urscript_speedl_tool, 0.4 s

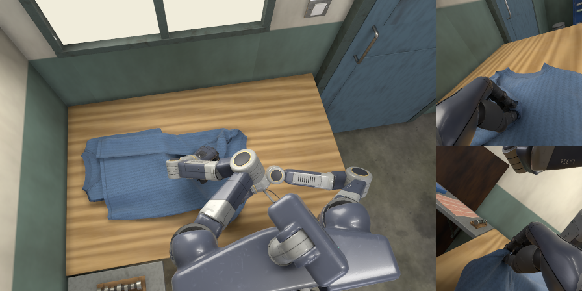R 32 1187 244, -58 77 -27, -70 -64 -32, 0, tips 13 44 124, 22 54 127, 3 46 124, -12 47 122, -28 48 109. L 11 1284 460, 35 94 2, -59 23 -77, 0, tips 14 -38 124, 21 -52 126, 5 -49 125, -12 -47 121, -28 -49 109. Base. Camera 1314, 1 92 39, 100 -2 0

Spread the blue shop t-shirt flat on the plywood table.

speedl(in_tool([0.000, 0.000, 0.000, 0.00, 0.00, 0.00]), a=5) # right
rq_move(255) # right
set_thumb([0.000, 0.000, 0.000]) # right
set_index([0.000, 0.000, 0.000]) # right
set_middle([0.000, 0.000, 0.000]) # right
set_ring([0.000, 0.000, 0.000]) # right
set_little([0.000, 0.000, 0.000]) # right
speedl(in_tool([0.002, 0.010, -0.001, 0.00, 0.00, 0.00]), a=5) # left
rq_move(255) # left
set_thumb([0.000, 0.000, 0.000]) # left
set_index([0.000, 0.000, 0.000]) # left
set_middle([0.000, 0.000, 0.000]) # left
set_ring([0.000, 0.000, 0.000]) # left
set_little([0.000, 0.000, 0.000]) # left
set_base([0.000, 0.000, 0.000])
